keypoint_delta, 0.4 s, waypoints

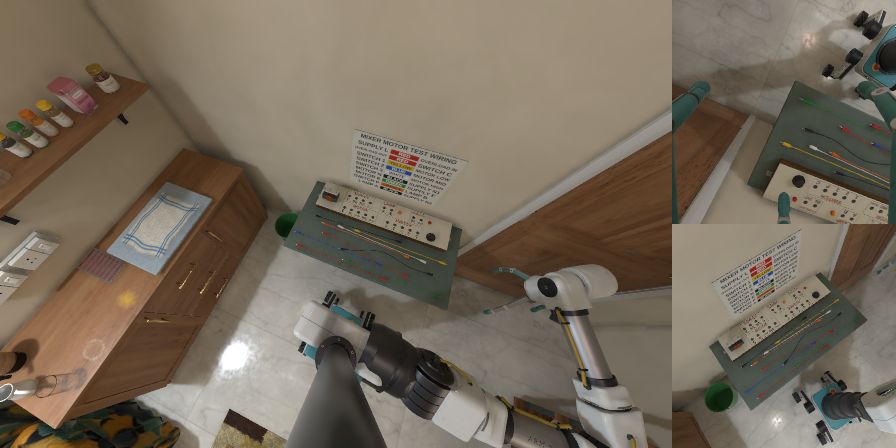R 604 847 102, 0 100 0, -89 0 46, 175, tips 0 -96 200, 83 48 200, -83 48 200. Base. Camera 1991, -1 91 42, 100 1 0

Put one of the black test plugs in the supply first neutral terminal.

R503501498500501500500499500 B501510504
